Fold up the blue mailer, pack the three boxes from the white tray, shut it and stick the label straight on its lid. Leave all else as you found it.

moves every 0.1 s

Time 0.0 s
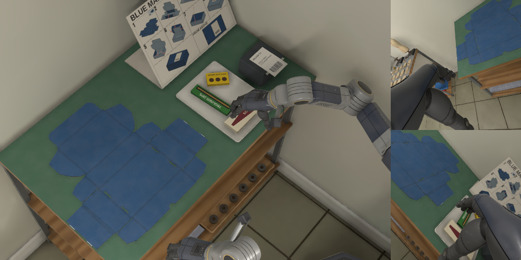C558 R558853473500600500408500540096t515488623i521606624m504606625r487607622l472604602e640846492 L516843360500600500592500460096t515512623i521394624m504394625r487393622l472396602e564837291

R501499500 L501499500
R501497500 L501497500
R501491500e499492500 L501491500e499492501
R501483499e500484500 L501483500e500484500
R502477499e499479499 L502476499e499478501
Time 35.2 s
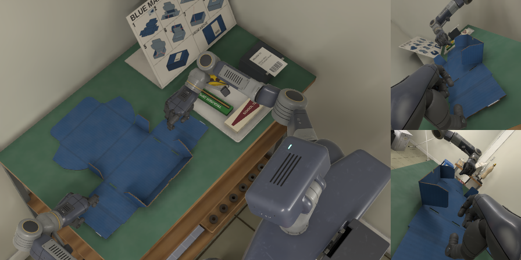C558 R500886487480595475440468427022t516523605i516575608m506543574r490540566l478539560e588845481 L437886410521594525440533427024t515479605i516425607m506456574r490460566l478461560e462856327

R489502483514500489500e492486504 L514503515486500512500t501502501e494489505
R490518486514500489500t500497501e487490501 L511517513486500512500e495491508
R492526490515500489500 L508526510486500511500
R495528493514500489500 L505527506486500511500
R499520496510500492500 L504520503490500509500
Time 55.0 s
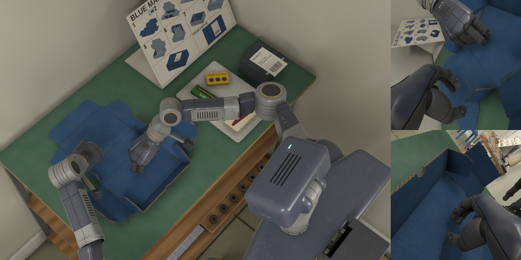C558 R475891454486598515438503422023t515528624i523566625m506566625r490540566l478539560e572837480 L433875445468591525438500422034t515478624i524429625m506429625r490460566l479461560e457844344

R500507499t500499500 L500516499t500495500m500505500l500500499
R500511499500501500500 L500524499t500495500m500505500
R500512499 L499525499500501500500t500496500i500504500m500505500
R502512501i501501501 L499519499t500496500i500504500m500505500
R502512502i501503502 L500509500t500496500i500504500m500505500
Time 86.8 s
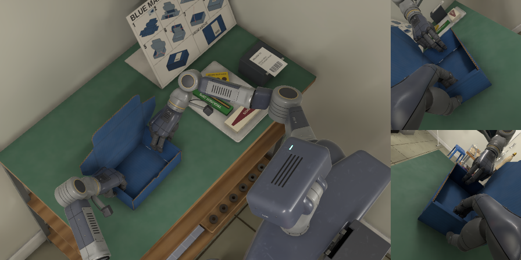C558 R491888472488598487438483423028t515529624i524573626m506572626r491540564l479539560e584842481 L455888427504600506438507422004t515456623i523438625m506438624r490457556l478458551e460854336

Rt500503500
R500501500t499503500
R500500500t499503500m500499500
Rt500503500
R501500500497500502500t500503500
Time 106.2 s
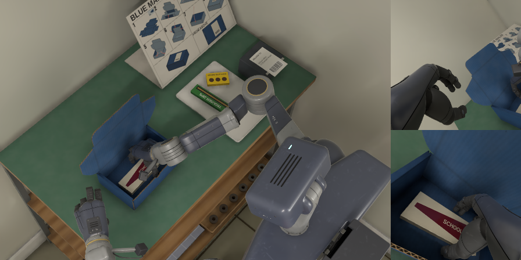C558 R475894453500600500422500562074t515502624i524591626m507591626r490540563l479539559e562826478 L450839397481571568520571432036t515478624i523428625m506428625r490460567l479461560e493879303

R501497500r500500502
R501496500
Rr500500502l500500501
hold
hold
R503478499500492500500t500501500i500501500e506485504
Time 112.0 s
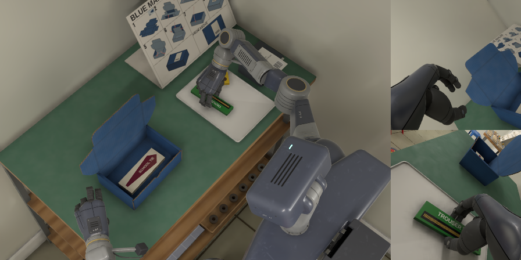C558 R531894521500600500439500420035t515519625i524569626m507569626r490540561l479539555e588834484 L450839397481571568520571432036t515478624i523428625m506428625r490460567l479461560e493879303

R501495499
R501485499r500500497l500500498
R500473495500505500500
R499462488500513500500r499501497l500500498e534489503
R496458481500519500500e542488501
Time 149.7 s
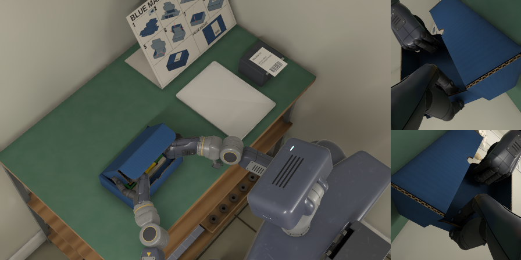C558 R488869470432507573427500432000t512535623i521548625m505550619r490543555l478541551e610890431 L459869432414506551449501414002t515467623i521455624m504446622r488440620l472450609e482875308

hold
hold
Lt511471487i497520489r499494503
Lt505486495i499511495r499496502l498499500
Lt499500500i499500500r500499500l500499500
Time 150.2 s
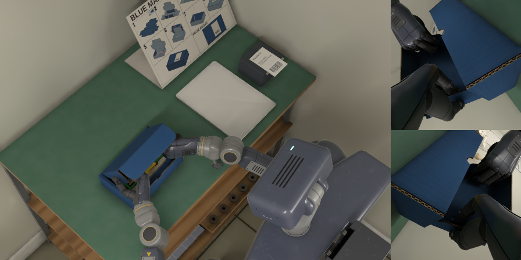C558 R488869470432508573427500432000t512535623i521548625m505550619r490543555l478541551e610890431 L459870433414507551449501414002t515467623i519454624m504446622r488441620l472450609e482875308

Lt500502500i501499500m500498500r500498500l500498500
Rt510527488 L500504501t501502500i502497501m500497500r500496500
Ri497485492 Lt501501499i501495501m500495500r500496500l500496500
Lt501505500i501482503m500490502r500491501l499486500
Lt501513500i501473502m500486502r500485501l499475500
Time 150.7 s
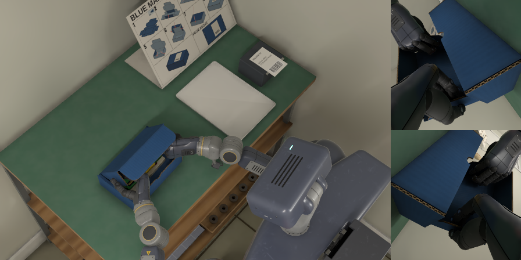C558 R488869470432508573427499432000t513536623i524548625m505550619r490543555l478541551e610890431 L459871433414509551449500414020t514477624i521446626m504438623r488433620l473441609e482874308

Lt502514500i500477500m500485502r500484501
Lt502511499l501482499
Ri494484492 Lt500502500i500493499m500495501r500498500l501487498
Lt499495501r500503500l501491498
Lt499493501l499501500
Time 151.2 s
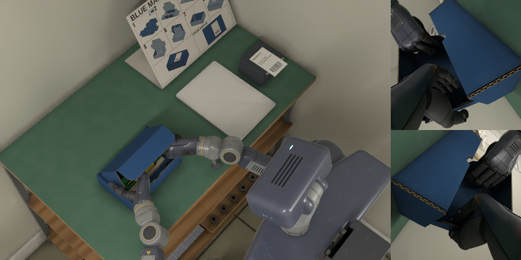C558 R488869470432508573427499432000t513536623i523548625m505550619r490543555l478541551e610890431 L459871433414509551449500414045t515485624i521425625m504425625r488422621l474415608e482874308

Lr500503501l499506501
Ll499506502
L509498489498499498500
L522497474496498493500r499500500l500503501
L527495463495498490500r500501500l500501500
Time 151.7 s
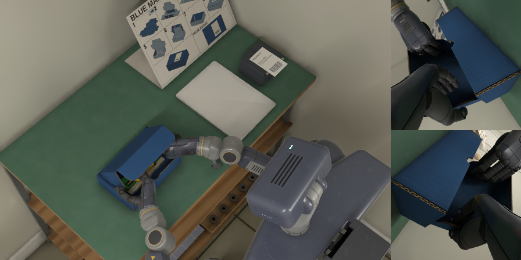C558 R488869469432508573427500432000t513536623i523548625m505550619r490543555l478541551e610890431 L465870426415517549450500413042t515482625i521425625m504425625r487424622l473422610e481872304

L523494458495498490500
L506492457494497490500
L487490457494497490500
Rt510526488m500499499 L481480469497492485500r500499500
L485466488501482479500
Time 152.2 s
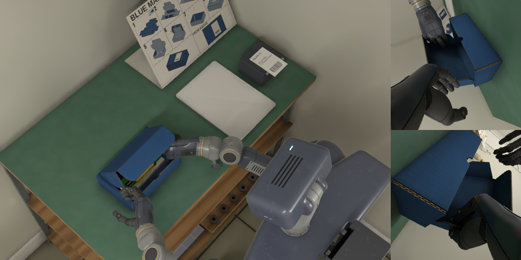C558 R487869469432508573427500432000t514536623i523548625m505550619r490543555l478541551e610890431 L464865406417537541456503410042t515482624i521425625m504425625r488425622l473422609e477855287

L492459503502477476500e459494553
L496458510503476475500e456489571
L499462518503475476500e459482584
L503468527503475476500
L506475534503476476500
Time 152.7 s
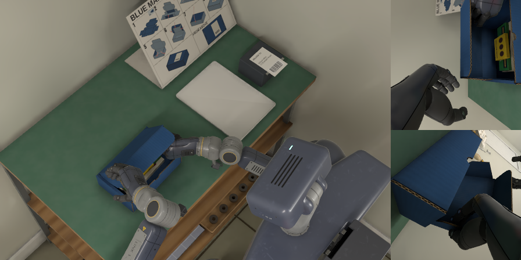C558 R487869469432508573427499432000t514536623i523548625m506550619r490543555l478541551e610890431 L462846414434575507509516402042t515482624i521425625m504425625r488424622l473422609e457847325

L509482538504475476500
L510490540504475476500
L511497540503476476500
L511503538503476476500e515492550
L511507537504475476500
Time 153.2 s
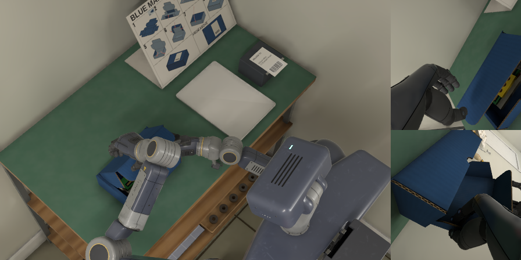C558 R487869469432508573427499432000t514536623i523548625m506550619r490543555l478541551e610890431 L469844433472595490553507416042t515481624i521425625m504425625r488424622l473422609e461840361

L510510536504476476500
L510512535504476476500
Rt511525489i495483491m500498499 L510512525503481481500
L511511509502491491500
L511509498
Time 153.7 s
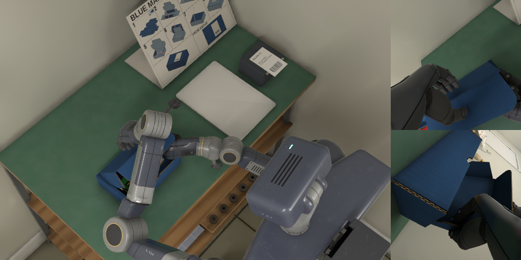C558 R487869469432508573427500432000t514536623i523548625m506550619r490543555l478541551e610890431 L477850447512599492579486440041t515481624i521425625m504425625r488424622l473422609e471841376

L510509494
L508508495
L504507497t501503500
hold
Lt502504501
Lt502504501
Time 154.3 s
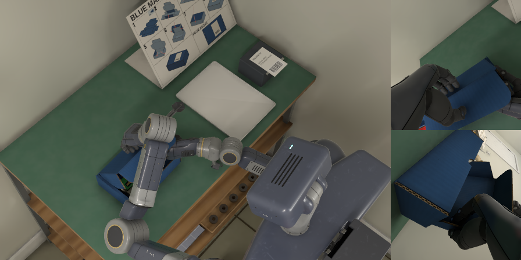C558 R487870469431506572427500431000t515536623i523548625m506550619r490543555l478541551e611889432 L479852446512599492579486440040t514480624i521425625m504425625r488424622l473422609e471843375

Rt505513496i498491496m500499500 Lt502504501
Rt500499500i500499500m500499500 Lt502504501
Rt500499500i500501500m500502500 Lt502504501
Rt500498500i500502500m500503500 Lt502504501
Rt501497499i500504500m500504500
Rt501493500i501513500m500510503r500499502l500499501
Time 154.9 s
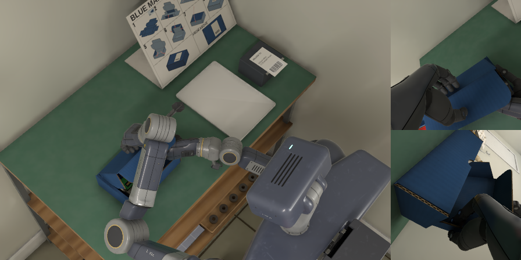C558 R487870469431507572428500431003t514533623i523549625m506553619r490543555l478541551e611889432 L479852446512599492579486440043t515483624i521425625m504425625r488424622l473422609e471843375

Rt501484500i500527498m500520504r500498506l501498505
Rt500487501i500525498m501519505r500499505l500499504
Rt500492501i500516499r500497506l500499503 Lt501501501
Ri501504501r500499508l500499504
Rr500499509l501499504 Lt501499500
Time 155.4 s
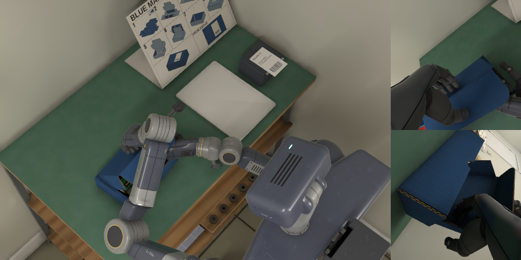C558 R487871469431508572427500431042t515518624i523576625m507574625r490540562l478539556e611890431 L479852446512599492579485440045t516484625i521425625m504425625r488424622l473422609e471844375

Rr500501508l501500504 L501503498
Rm500501500r500501506 Lt500497499
Rl500500501 Lt500497500
R510498494498500498500 Lt500497500
R527497486495500495500e521496493 Lt500497500
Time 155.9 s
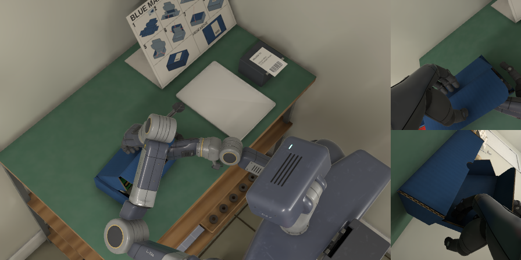C558 R488871468432509573427501431042t515518624i524575625m507575625r490541570l479539560e611890429 L479852446512599492578485440046t516485625i521425625m504425625r488424622l473422609e471844375

R540495484492501494500e536489501 Lt500494499
R548493490491501493500r500499497e545480513 Lt498489499
R548493501490500491500e549468530 Lt497486499
R540494519489500490500r500500498e542458543 Lt498490499
R526492535487502492500r500500498e523462544 Lt499496500
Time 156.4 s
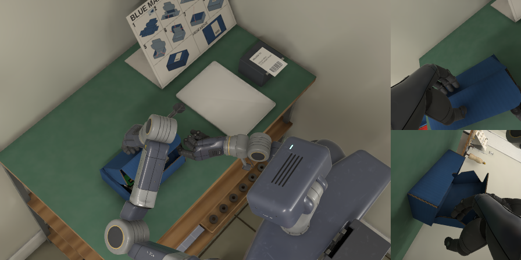C558 R511868467435529571426500432043t515518624i524575625m507577625r490540568l479539560e634876439 L479853446512599492578486440038t515478624i521425625m504425625r488424622l473422609e471844375

R503489542480508495500e488485538
R482490541474513497500e458505532 Lt500499500
R471494538471515497500e448504533 Lt500501500
R467498534470515498500e451494535 Lt500502500
R462501528471515498500 Lt500502500
